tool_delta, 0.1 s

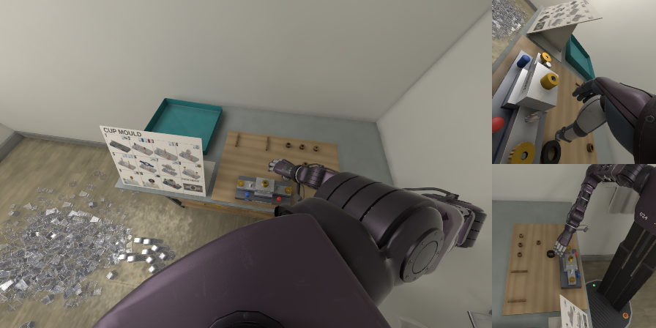R 135 636 288, -1 97 24, -82 -14 56, 68, tips 13 -1 105, 18 80 106, 3 79 106, -10 80 102, -23 80 89. Base. Head -28 62. Camera 768, 0 88 47, 100 0 0

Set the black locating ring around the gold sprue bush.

R463480530503498494501t500500500i500500500m500500500r500499501l500500500 B500500500
